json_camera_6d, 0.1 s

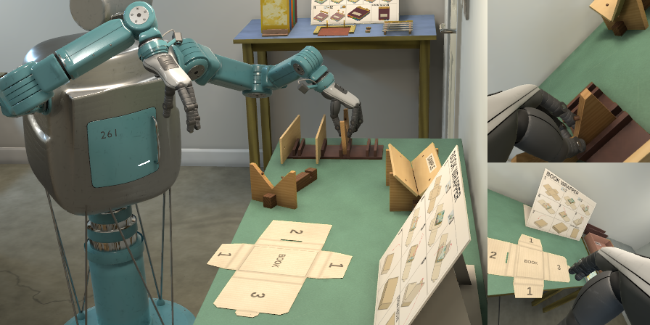R -134 -92 1706, 6 94 35, 56 26 -79, 96, tips 15 -12 123, 21 106 124, 4 106 125. L 284 -86 2253, 7 93 35, -98 -1 22, 6, tips 18 -35 125, 27 -55 126, 3 -56 125. Base. Camera 777, -6 -94 -35
{"right": {"position": [-0.134, -0.092, 1.706], "rotation": [0.826, -0.244, 0.508, 0.560, 0.256, -0.788], "gripper": 0.096, "thumb": [0.015, -0.012, 0.123], "index": [0.021, 0.106, 0.124], "middle": [0.004, 0.106, 0.125]}, "left": {"position": [0.284, -0.086, 2.253], "rotation": [-0.211, 0.357, -0.910, -0.975, -0.013, 0.220], "gripper": 0.006, "thumb": [0.018, -0.035, 0.125], "index": [0.027, -0.055, 0.126], "middle": [0.003, -0.056, 0.125]}, "base": [0.000, 0.000, 0.000]}

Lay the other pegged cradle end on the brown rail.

{"right": {"position": [-0.134, -0.092, 1.706], "rotation": [0.826, -0.245, 0.508, 0.560, 0.256, -0.788], "gripper": 0.096, "thumb": [0.015, -0.012, 0.123], "index": [0.021, 0.106, 0.124], "middle": [0.004, 0.106, 0.125]}, "left": {"position": [0.283, -0.091, 2.250], "rotation": [-0.213, 0.357, -0.909, -0.975, -0.016, 0.222], "gripper": 0.000, "thumb": [0.018, -0.061, 0.114], "index": [0.020, -0.037, 0.118], "middle": [0.004, -0.048, 0.122]}, "base": [0.000, 0.000, 0.000]}
